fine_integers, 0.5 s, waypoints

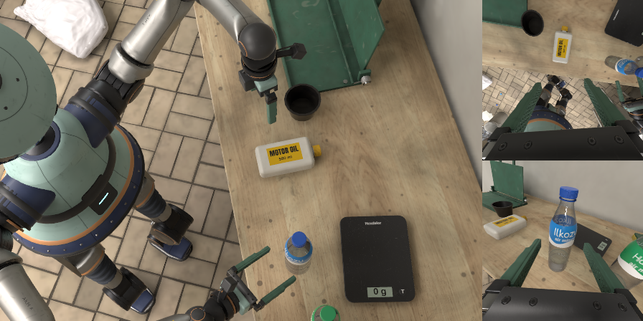R 574 99 1047, 29 91 -31, 96 -29 4, 80. L 383 341 1270, 0 0 -100, 86 -52 0, 80. Camera 766 -153 2407, -28 29 -92, 82 56 -7
57389,9857,104689,-16689,-12821,-12581,8000,38308,34094,127021,27318,15425,-18,8000

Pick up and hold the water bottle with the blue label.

57870,9980,104590,-16636,-12202,-12631,8000,38478,34022,127290,27598,14877,9,8000
